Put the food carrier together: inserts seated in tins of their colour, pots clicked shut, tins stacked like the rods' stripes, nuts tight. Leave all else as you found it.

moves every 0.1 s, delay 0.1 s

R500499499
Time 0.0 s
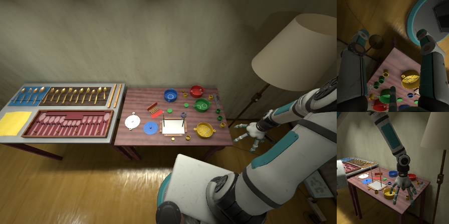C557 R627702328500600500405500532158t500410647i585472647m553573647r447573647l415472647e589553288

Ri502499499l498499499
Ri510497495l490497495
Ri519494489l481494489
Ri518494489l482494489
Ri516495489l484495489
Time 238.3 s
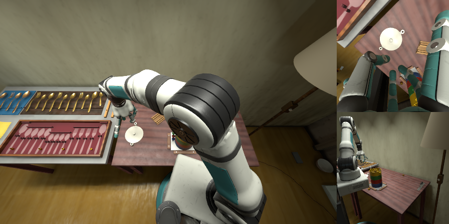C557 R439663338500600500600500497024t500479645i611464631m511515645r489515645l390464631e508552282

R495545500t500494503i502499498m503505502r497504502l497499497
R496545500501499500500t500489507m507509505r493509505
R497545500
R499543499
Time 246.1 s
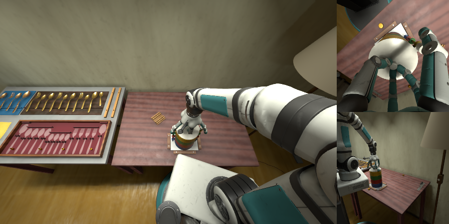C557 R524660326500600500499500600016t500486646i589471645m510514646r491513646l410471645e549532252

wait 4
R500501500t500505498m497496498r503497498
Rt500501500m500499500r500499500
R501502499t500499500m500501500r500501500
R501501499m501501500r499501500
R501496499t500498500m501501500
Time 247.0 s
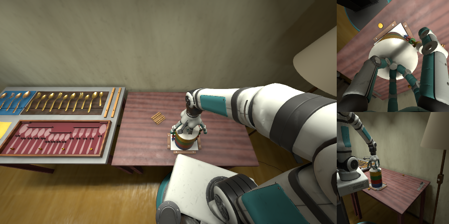C557 R524660326500600500499500600018t500484647i589471645m510515646r490514646l410471645e549532252

R501490499m501501500r499501500
R502479500
R506471501500502500500t500498500i509497495l491497495
R521473503500507500500i516495491l487496492
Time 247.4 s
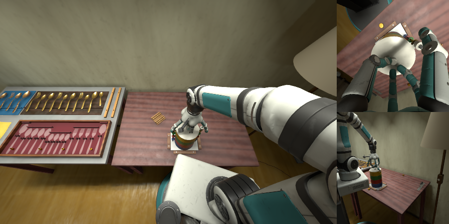C557 R525652326500600500501500600020t500483647i591471644m511515646r489515646l409471644e551532246

R537479507500512500500i516495490l482494488
R547488510500515500500i512496492
R550496513500516500500i509497493l490496492
R550500517500517499500i507498494l494498495
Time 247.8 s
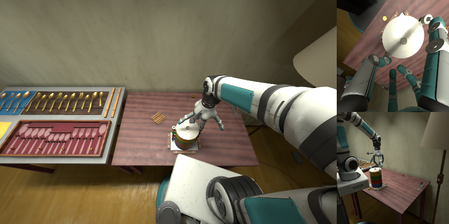C557 R544646331499600500522500598021t500481647i609465633m511515646r489515646l392465633e551532244

R549501520500518499500
R548501524500518499500l498499498
R546500527500518499500i503499497
R544500529500518499500
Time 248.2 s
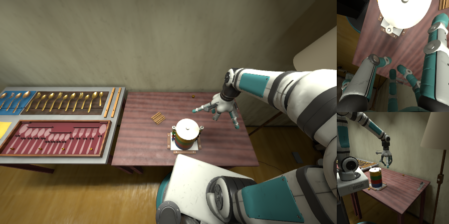C557 R564647341499600499548501588021t500481647i610465632m511515646r489515646l388463630e552533255

R543500531500518499500l499500499
R543500532500518499500
R542500532501518499500
R541500533501518499500
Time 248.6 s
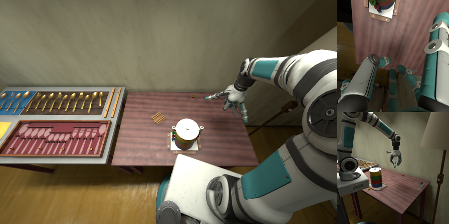C557 R583647356499600499570501571021t500481647i611464631m511515646r489515646l387463629e558536270

R540500533501517499500
R540500533501517499500
R539499533501518500500
R539499532500518500500
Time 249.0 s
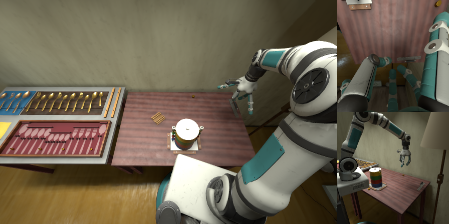C557 R600647371499600500587501550021t500481647i611464631m511515646r489515646l387463629e566543285

R540499532500517499500
R540499533501517499500
R539501533501517499500
R535512529501516500500
